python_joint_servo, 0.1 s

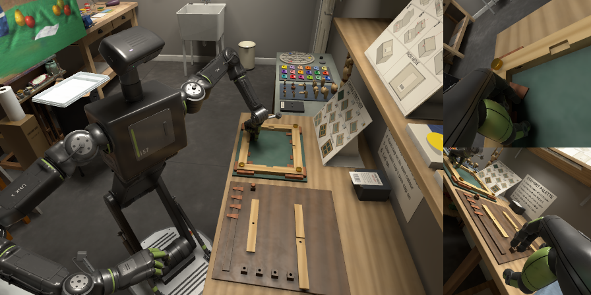R joints 40 76 -58 105 147 -52 -89, 382 -222 152, 8 50 -86, 14 85 51, 36, tips 15 22 124, 24 72 125, 6 72 125, -10 40 66, -22 39 59. L joints 64 113 -114 112 61 -75 158, 57 603 27, 0 0 -100, 83 -56 0, 19, tips 14 -23 125, 15 -69 125, 6 -44 74, -10 -40 66, -22 -39 60. Torso joints 444. Base. Camera 840 -385 926, -57 54 -61, 70 71 -3
right.servo_j([0.705, 1.332, -1.016, 1.834, 2.563, -0.901, -1.557])
right.gripper.move(0.036)
right.move_thumb(0.015, 0.022, 0.124)
right.move_index(0.024, 0.072, 0.125)
right.move_middle(0.006, 0.072, 0.125)
right.move_ring(-0.010, 0.040, 0.066)
right.move_little(-0.022, 0.039, 0.059)
left.servo_j([1.114, 1.965, -1.984, 1.955, 1.058, -1.316, 2.757])
left.gripper.move(0.019)
left.move_thumb(0.014, -0.023, 0.125)
left.move_index(0.015, -0.069, 0.125)
left.move_middle(0.006, -0.044, 0.074)
left.move_ring(-0.010, -0.040, 0.066)
left.move_little(-0.022, -0.039, 0.060)
torso.move(0.444)
base.move(0.000, 0.000, 0.000)

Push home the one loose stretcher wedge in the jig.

right.servo_j([0.706, 1.332, -1.016, 1.835, 2.562, -0.901, -1.555])
right.move_index(0.024, 0.073, 0.125)
right.move_middle(0.006, 0.073, 0.125)
right.move_little(-0.021, 0.039, 0.059)
left.servo_j([1.115, 1.957, -1.984, 1.936, 1.062, -1.309, 2.748])
left.gripper.move(0.017)
left.move_thumb(0.015, -0.024, 0.125)
left.move_index(0.015, -0.070, 0.126)
left.move_middle(0.006, -0.044, 0.075)
left.move_ring(-0.010, -0.040, 0.065)
left.move_little(-0.021, -0.039, 0.060)
